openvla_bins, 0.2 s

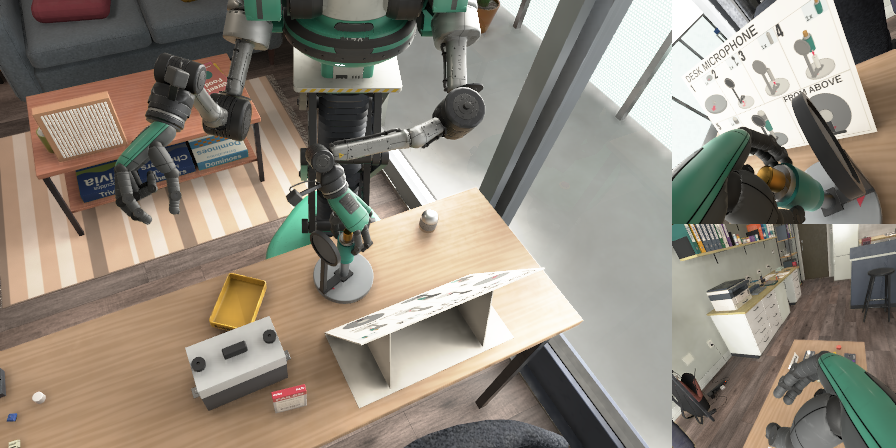R -275 -21 765, 31 94 14, -89 34 -31, 27, tips 15 26 125, 24 67 126, 7 68 126, -10 40 66, -21 39 59. L 26 41 1150, -5 59 80, -77 -54 34, 42, tips 15 -18 124, 24 -76 125, 6 -75 125, -10 -40 66, -21 -39 59. Base. Camera 1109, 4 -59 -80

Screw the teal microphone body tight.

128 128 128 128 128 128 73 128 128 128 128 128 128 128 128 128 128 128 128 128 128 128 128 128 128 128 128 128 71 128 125 128 128 129 128 128 128 128 128 128 126 128 128 127 128 128 128
